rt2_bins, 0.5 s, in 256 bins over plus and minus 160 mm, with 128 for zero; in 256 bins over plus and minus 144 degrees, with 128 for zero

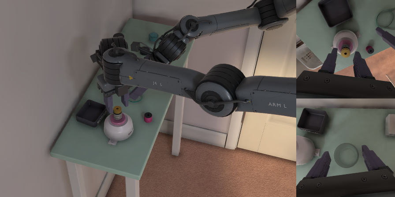R 609 -178 52, 56 8 -82, 14 -99 0, 80. L 630 -24 117, 0 0 -100, -75 -66 0, 42. Base. Camera 374 882 1094, 12 -69 -71, -98 -18 1

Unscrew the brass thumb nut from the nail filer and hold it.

0 112 118 162 128 128 128 39 128 128 116 128 128 128 250 128 128 128
